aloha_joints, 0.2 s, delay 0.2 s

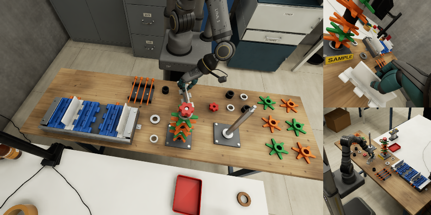R joints -31 9 0 124 -44 66 129, 388 59 102, 2 -7 -100, 31 -95 7, 1, tips 13 34 103, 18 48 106, 4 48 104. Torso joints 494. Base. Camera 818 16 652, -50 -8 -86, -15 99 0
[-0.544, 0.157, -0.006, 2.161, -0.775, 1.153, 2.246, 0.01, 0.013, 0.034, 0.103, 0.018, 0.048, 0.106, 0.004, 0.048, 0.104, 0.494, 0.000, 0.000, 0.000]

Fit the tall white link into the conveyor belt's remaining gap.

[-0.541, 0.071, -0.001, 2.114, -0.739, 1.253, 2.147, 0.00, 0.014, 0.049, 0.097, 0.017, 0.040, 0.104, 0.004, 0.042, 0.101, 0.494, 0.000, 0.000, 0.000]
